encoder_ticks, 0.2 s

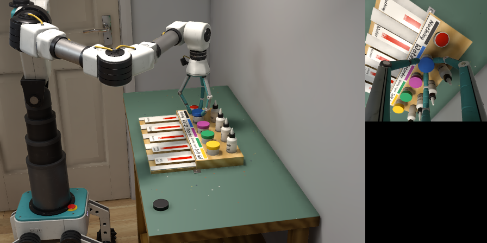R joints 83 44 -80 101 83 -95 52, 615 -208 82, 0 0 -100, 100 8 0, 41, tips 0 -26 199, 24 13 199, -23 13 199. Torso joints 326. Base. Camera 410 -1889 842, 8 90 -43, 100 -9 -1
2996,2544,1142,3196,2998,967,2637,41,0,-26,199,24,13,199,-23,13,199,326,0,0,2048

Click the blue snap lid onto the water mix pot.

2994,2541,1141,3191,2995,969,2635,26,0,-19,197,12,7,195,-9,6,195,326,0,0,2048
